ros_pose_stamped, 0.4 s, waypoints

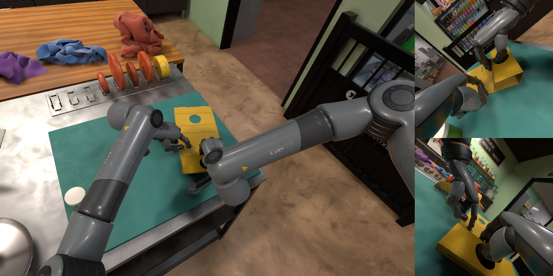R 578 -21 37, 42 -6 -91, 90 -14 42, 0, tips 17 39 123, 24 53 124, 6 53 125, -13 54 120. L 634 78 21, 0 -3 -100, -20 98 -3, 0, tips 36 -78 94, 30 -110 121, 6 -40 65, -13 -37 60. Base. Camera 218 181 636, 55 -30 -78, -33 -93 13
right_pose: {position: {x: 0.5783, y: -0.0213, z: 0.0373}, orientation: {x: 0.740, y: 0.637, z: 0.141, w: 0.165}}
right_gripper: {position: 0.0000}
right_thumb: {thumb_x: 0.0168, thumb_y: 0.0395, thumb_z: 0.1225}
right_index: {index_x: 0.0240, index_y: 0.0530, index_z: 0.1241}
right_middle: {middle_x: 0.0056, middle_y: 0.0534, middle_z: 0.1249}
right_ring: {ring_x: -0.0132, ring_y: 0.0540, ring_z: 0.1203}
left_pose: {position: {x: 0.6336, y: 0.0776, z: 0.0207}, orientation: {x: -0.101, y: 0.995, z: -0.016, w: 0.000}}
left_gripper: {position: 0.0000}
left_thumb: {thumb_x: 0.0355, thumb_y: -0.0777, thumb_z: 0.0940}
left_index: {index_x: 0.0296, index_y: -0.1104, index_z: 0.1207}
left_middle: {middle_x: 0.0056, middle_y: -0.0402, middle_z: 0.0648}
left_ring: {ring_x: -0.0130, ring_y: -0.0373, ring_z: 0.0599}
base: {forward: 0.0000, left: 0.0000, turn_left: 0.000}

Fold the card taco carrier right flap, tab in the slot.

right_pose: {position: {x: 0.5798, y: -0.0213, z: 0.0478}, orientation: {x: 0.744, y: 0.639, z: 0.128, w: 0.146}}
right_thumb: {thumb_x: 0.0199, thumb_y: 0.0609, thumb_z: 0.1131}
right_index: {index_x: 0.0231, index_y: 0.0403, index_z: 0.1189}
right_middle: {middle_x: 0.0056, middle_y: 0.0444, middle_z: 0.1208}
right_ring: {ring_x: -0.0133, ring_y: 0.0522, ring_z: 0.1196}
left_pose: {position: {x: 0.6325, y: 0.0774, z: 0.0114}, orientation: {x: -0.101, y: 0.995, z: 0.002, w: -0.002}}
left_index: {index_x: 0.0296, index_y: -0.1066, index_z: 0.1214}
left_middle: {middle_x: 0.0056, middle_y: -0.0402, middle_z: 0.0656}
left_ring: {ring_x: -0.0128, ring_y: -0.0374, ring_z: 0.0598}
